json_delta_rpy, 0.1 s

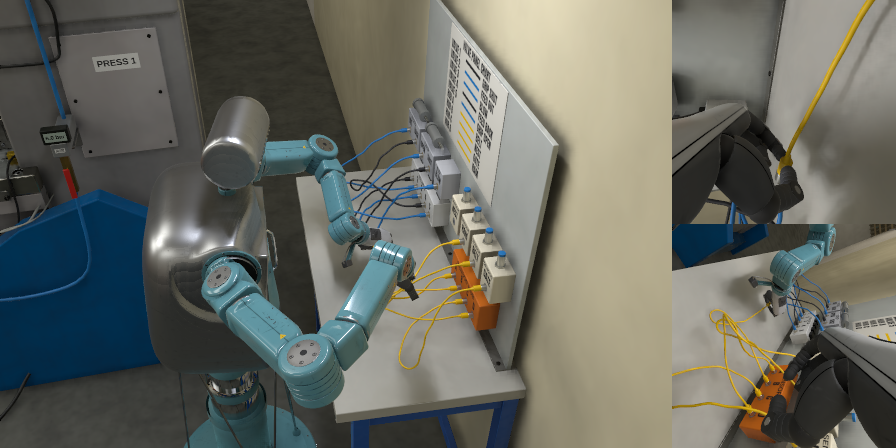R 448 -187 260, 47 0 -88, 0 100 0, 12, tips 17 28 106, 18 66 107, 6 43 74. L 445 234 36, -1 61 -79, -100 -2 0, 2, tips 18 -34 106, 18 -58 108, 6 -44 67. Base. Camera 157 -1201 1245, 10 79 -61, 99 -14 -2

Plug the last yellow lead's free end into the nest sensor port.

{"left": {"position": {"x": -0.2, "y": -0.2, "z": 1.5}, "grip": 0.00, "middle": {"middle_x": 0.0, "middle_y": 0.0, "middle_z": -1.0}}}
